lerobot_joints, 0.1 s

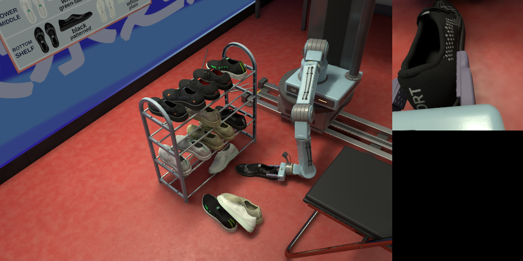R joints -19 105 13 65 -133 113 -48, 552 47 41, 35 -92 -16, -93 -36 0, 54. Torso joints 10. Base. Camera 1738 748 1593, -51 -54 -67, -66 75 -10
{"j1.pos": -19.4, "j2.pos": 105.4, "j3.pos": 13.0, "j4.pos": 65.2, "j5.pos": -132.7, "j6.pos": 113.2, "j7.pos": -47.6, "grip.pos": 75, "t1.pos": 9.6, "forward.pos": 0.0, "left.pos": 0.0, "turn_left.pos": 0.0}

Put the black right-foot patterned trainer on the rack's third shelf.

{"j1.pos": -19.4, "j2.pos": 103.9, "j3.pos": 13.0, "j4.pos": 67.2, "j5.pos": -132.5, "j6.pos": 113.4, "j7.pos": -47.1, "grip.pos": 63, "t1.pos": 9.8, "forward.pos": 0.0, "left.pos": 0.0, "turn_left.pos": 0.0}
